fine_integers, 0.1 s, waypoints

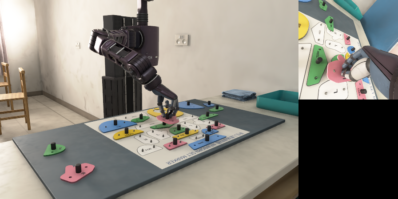R 496 -438 78, 0 0 -100, 75 66 1, 7, tips 13 28 105, 20 45 105, 5 49 106, -8 34 51, -18 34 46. Base. Camera 949 -1165 333, -58 79 -23, 81 59 0
49612,-43759,7802,12993,28576,90,662,1265,2817,10462,1986,4534,10506,515,4942,10562,-802,3440,5053,-1806,3411,4601,0,0,0

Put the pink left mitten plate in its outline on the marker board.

49611,-43604,7904,13120,28526,95,0,1271,3314,10374,1953,4420,10475,497,4587,10461,-811,3461,5120,-1787,3412,4602,-527,-1940,0
